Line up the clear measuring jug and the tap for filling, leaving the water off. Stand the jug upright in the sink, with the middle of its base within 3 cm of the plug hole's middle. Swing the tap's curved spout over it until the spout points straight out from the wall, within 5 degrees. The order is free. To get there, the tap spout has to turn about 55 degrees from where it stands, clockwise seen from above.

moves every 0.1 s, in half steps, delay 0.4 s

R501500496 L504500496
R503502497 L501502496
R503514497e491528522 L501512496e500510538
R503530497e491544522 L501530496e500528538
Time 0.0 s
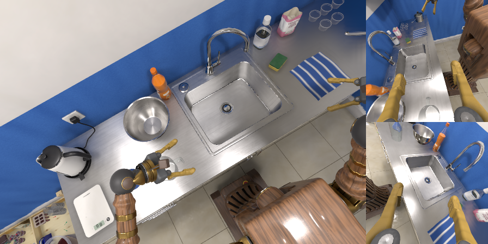C569 R612700342424562520515487598100e602638282 L475674282570559541552499414100e450663184

R503548497e491560522 L501548496e498544537
R503560497e491566524 L501560496e498552534
R503562497e491568524 L503562494e498552534
R503558497e492568523 L503558494e498552534
R503554497e492566520 L501552496e500550535
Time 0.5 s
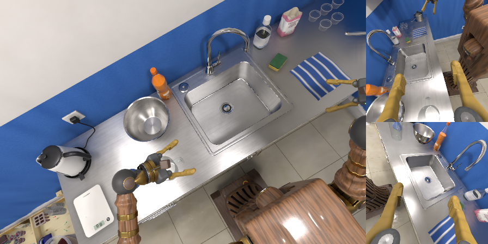C569 R612703342424562520515487598100e602640282 L475677282570559541552499414100e450666184

R503550497e491566519 L501550496e501548537
R503552497e491566519 L503552497e501548537
R503552497e489566520 L503552497e500550535
R503552497e491566522 L503552497e500550535
R503552497e489566520 L501552496e500550535
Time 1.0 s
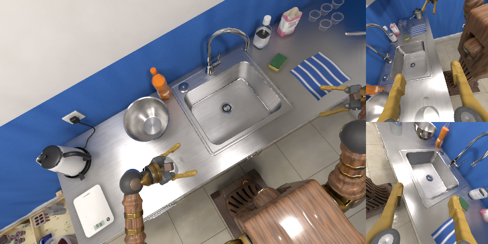C569 R612716342424562520515487598100e602651283 L475689282570558541552499414100e450677183

R503544497e491566516 L501546496e501548537
R503532497e489556515 L503532494e504538537
hold
hold
hold
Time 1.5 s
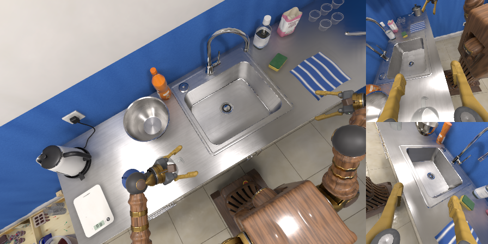C569 R612727342424562520515487598100e602662283 L475701282570558541552499414100e450688184

hold
L494508489501496501497
L481516479500490503487
L462532462499480507500
L443546444497470509489e477550457
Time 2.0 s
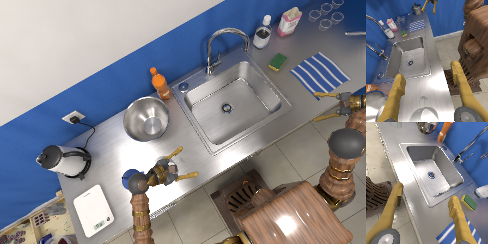C569 R612730342424562520515487598100e602668282 L475703282570559541552499414100e450693184

L430560432498464511500e466584443
L420566425498460511489e463608440
L417568422498458514500e468616446
L417570422498456514490e477616454
L421580432498456514500e487612458
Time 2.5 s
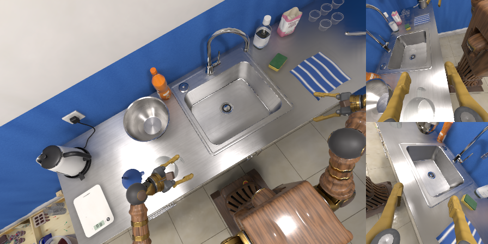C569 R612730342424562520515487598100e602668282 L469709276562561549562501421077e449698177

L430590446496456513500e496594466
L451594471495464511500e499566477
L474588495496472510500
L492568509499482507500
L502546513499490504497
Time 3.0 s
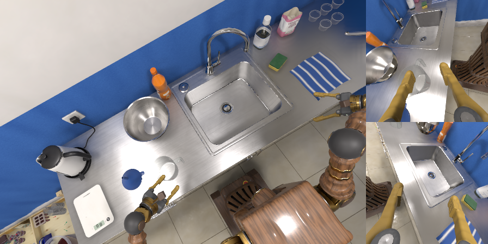C569 R612730342424562520515487598100e602668282 L451725262539566564582507444057e443725161

L504524507499496501497
L504510501500498500500
hold
hold
hold
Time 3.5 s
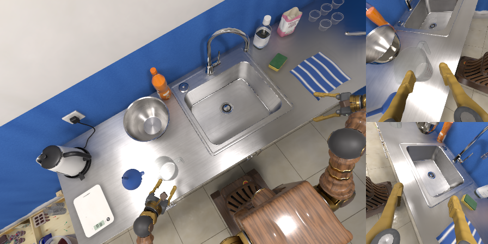C569 R612730342424562520515487598100e602668282 L446740262524569568590511458054e444739156

hold
hold
hold
hold
L505496494
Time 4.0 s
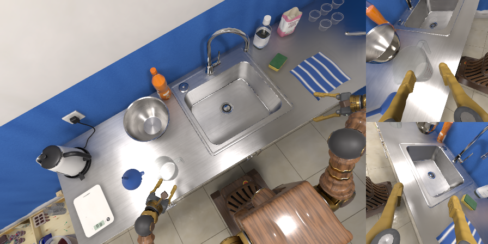C569 R612730342424562520515487598100e602668282 L446741262523569568590511459054e444739156

hold
hold
hold
hold
L507508507
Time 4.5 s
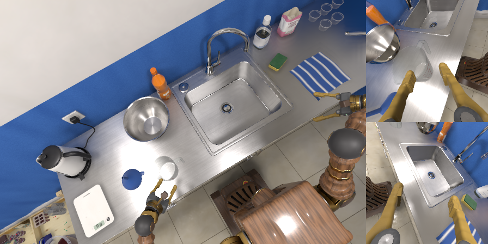C569 R612730342424562520515487598100e602668282 L446741262523569568590511459054e444739156

L509520520
L515536536
L519548547
L522552550
L518548545
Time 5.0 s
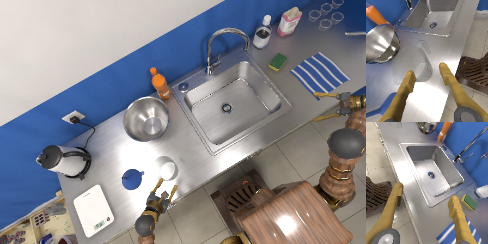C569 R612730342424562520515487598100e602668282 L447742263523569569590511459054e444739156

L515536533
L511522521
hold
hold
hold
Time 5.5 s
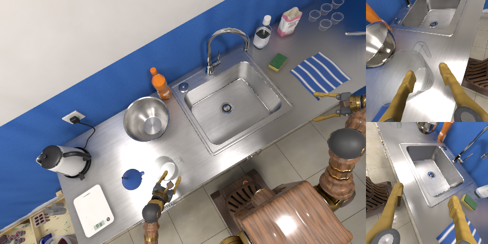C569 R612730342424562520515487598100e602668282 L450751273523569568590510458054e442735159

L504500496500500500460
L504498496500500500460
L501498496500500500460
L501498496500500500461
hold
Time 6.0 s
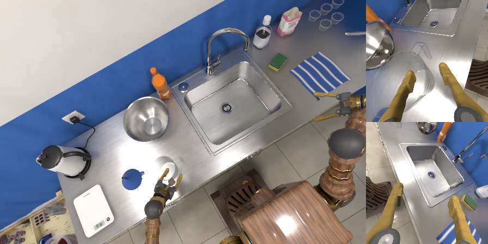C569 R612730342424562520515487598100e602668282 L451753275523569568590511459054e442733160

hold
L504494496
L504486496
L503472494
L501448496
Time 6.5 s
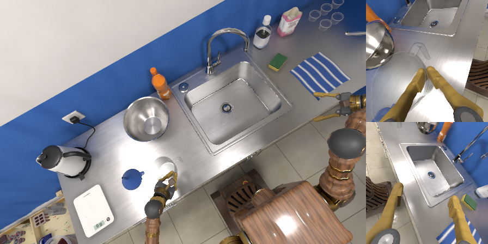C569 R611730342424562520515487598100e602668282 L451754275523569568590510459002e442733160

L503430497
L504430496
L504442496
L503462494
hold
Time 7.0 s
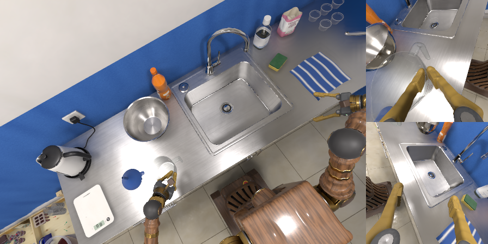C569 R611730342424562520515487598100e602668282 L451749275523569568591510459002e442732161

hold
hold
hold
L514498508e493476531
L525498523
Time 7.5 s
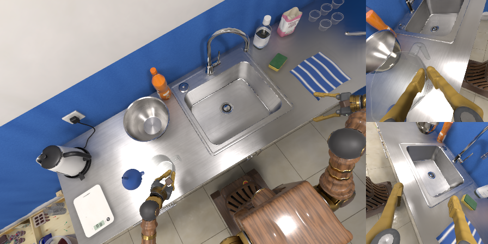C569 R612730342424562520515487598100e602668282 L451740275523569568591510459002e442727163

L548498551500502500500
L566498573501504501500
L582498591
L591498602501504501500
L596498606500504500500e512414637
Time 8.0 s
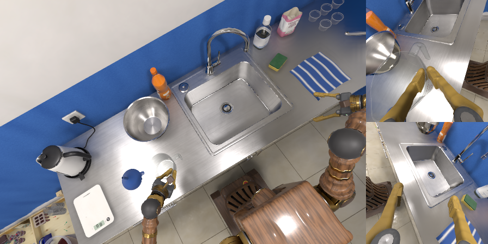C569 R611730342424562520515487598100e602668282 L453740277523569568590510459002e441726164

L597496607500504500500e519424647
L597498607501504499500e532426648
L597496607501504499500e550418648
L597498607501504499500e570414648
L596496609501504501500e584420647
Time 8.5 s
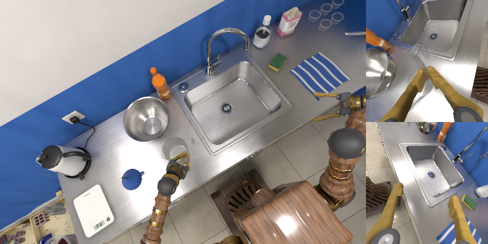C569 R612730342424562520515487598100e602668282 L469740297525570567589510456002e442710181

L594496607e593436647
L594494607501502501500e600454645
L594496607501502501500e602474642
L594496610503504500500e604492641
L596496609e607508638
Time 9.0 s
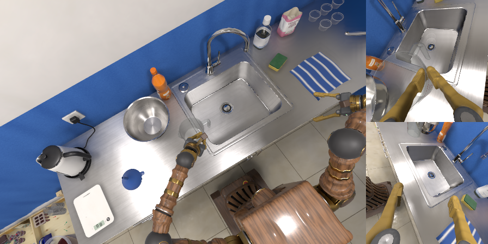C569 R612730342424562520515487598100e602668282 L489740320528570565588509452002e452692206

L596494609503504500500e602528634
L597494607e596550631
L596496606501504501500
L594506604503504500500
L591518599503504500500
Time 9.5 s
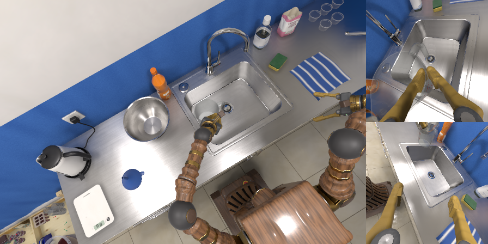C569 R612730342424562520515487598100e602668282 L508740343530571564586509450002e474683230

L585542588503504500500
L575566575
L557590556503502500500
L539608537e539632567
L523618516e517618552
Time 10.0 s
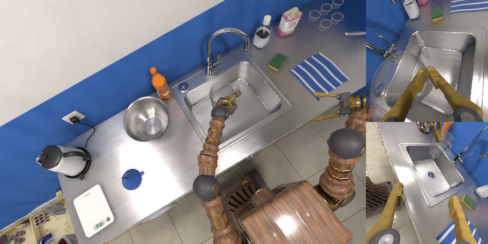C569 R612730342424562520515487598100e602668282 L527742366532571563585509447002e494691252

L511622502e504608539
L504626496
L501624493
L503620491
L502612489
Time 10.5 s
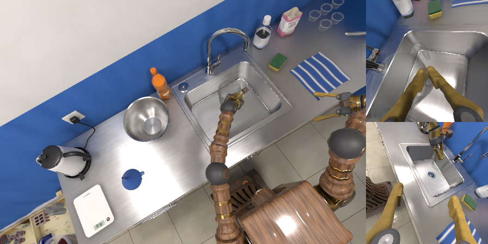C569 R612730342424562520515487598100e602668282 L537763377533571562584508446002e505710266

L502592489
L502572489
L502546489
L502526489
L502510489
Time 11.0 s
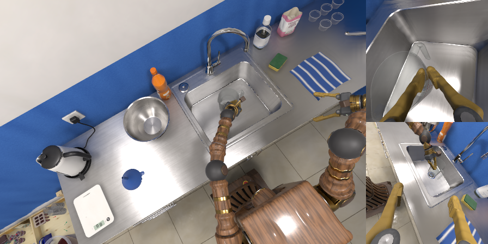C569 R612730342424562520515487598100e602668282 L537789378533571563584508446002e504724270

hold
hold
L504496490501500501500
hold
hold
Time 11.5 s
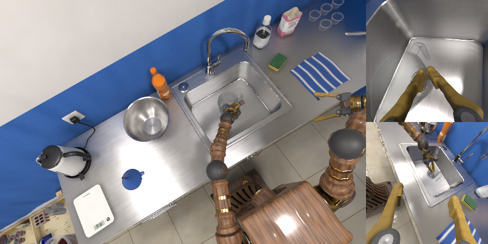C569 R612730341424562520515487598100e602668282 L537796378533570564584509447002e504730271

hold
L504494490
hold
hold
hold
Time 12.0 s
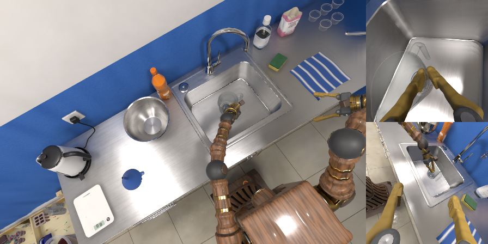C569 R612730342424562520515487598100e602668282 L537796378533570564584509447002e504729271

L504494490501500501540
L504496490500500500540
L504496490500500500540
L504496490500500500535
hold
hold
